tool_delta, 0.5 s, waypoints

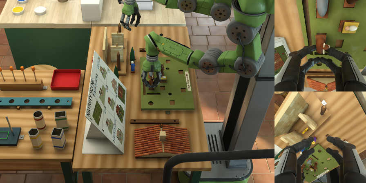R -31 1190 1688, 1 100 0, 67 0 74, 34, tips 18 -25 147, 18 25 147, -18 24 147, -18 -25 146. L 80 1320 1349, 0 98 -19, 100 0 -1, 15, tips 18 15 146, 18 -16 146, -18 -6 143, -18 6 143. Base. Camera 1383, 0 71 70, 100 -1 0

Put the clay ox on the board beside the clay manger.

R500500500500500500501i500500500m500499499r500500500 L503503514499504499485t500487495i500520492m500508496r500492496 B500500500
